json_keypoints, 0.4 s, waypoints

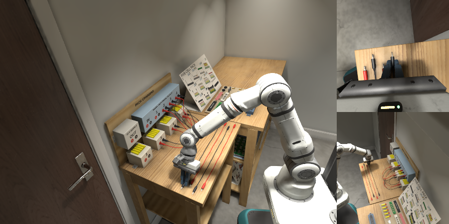R 562 74 16, 14 31 -94, 91 -42 0, 10. Base. Camera 454 681 821, 18 -81 -55, -98 -14 -12
{"arm": {"points": [544.4, 37.2, 128.7, 548.2, 80.5, 15.8, 575.1, 68.1, 15.9]}, "base": [0.0, 0.0, 0.000]}

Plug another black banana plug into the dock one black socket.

{"arm": {"points": [532.1, 17.8, 193.8, 553.6, 54.2, 81.1, 568.2, 40.1, 81.1]}, "base": [0.1, 0.0, 0.000]}
